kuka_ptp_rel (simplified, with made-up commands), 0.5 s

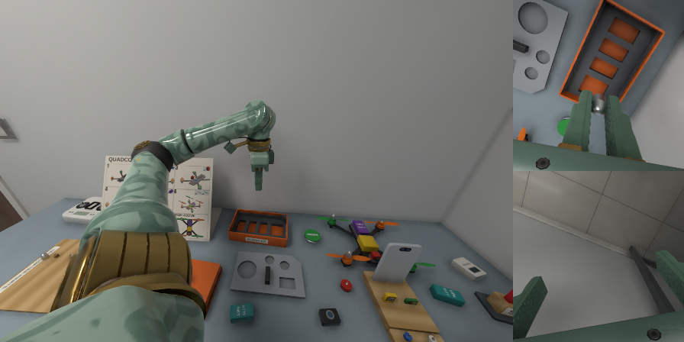R joints 153 80 -139 124 -116 105 -172, 399 -380 136, 0 0 -100, 0 100 0, 110. L joints -17 93 49 106 150 -137 45, 401 487 218, 0 0 -100, 44 90 -1, 14. Torso joints 237. Base. Head 60 26. Camera 157 79 502, 45 78 -44, 86 -50 0

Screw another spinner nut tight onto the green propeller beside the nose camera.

R: PTP_REL {A1 -0.06, A2 -0.10, A3 0.02, A4 -0.04, A5 0.07, A6 -0.08, A7 0.06}
L: PTP_REL {A1 -0.06, A2 0.04, A3 -0.02, A4 -0.08, A5 -0.08, A6 0.12, A7 -0.14}
L: GRIP(0.0)
SET_base({forward 54.0, left -37.2, turn_left -16.93})
